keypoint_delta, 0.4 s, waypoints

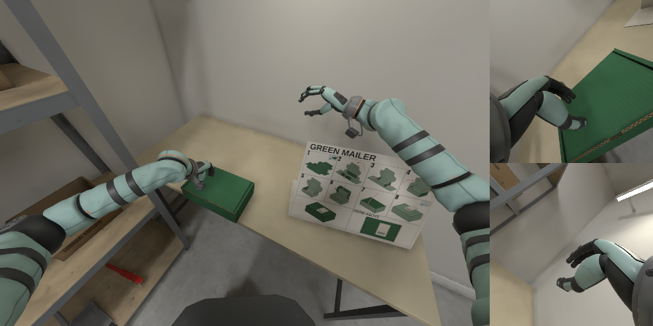R 196 240 501, -63 60 50, -47 -80 37, 32, tips 13 17 104, 18 62 105, 4 62 105. L -138 482 393, 2 100 7, -38 7 -92, 40, tips 12 -13 105, 18 -66 105, 4 -65 105. Base. Head -3 39. Camera 612, 0 71 71, 100 -1 0

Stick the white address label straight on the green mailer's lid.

R502501501501503497497495501t500500500i500500500m500500500 L501500501502500503499501495t500500500i500500500m500499500 B484397559
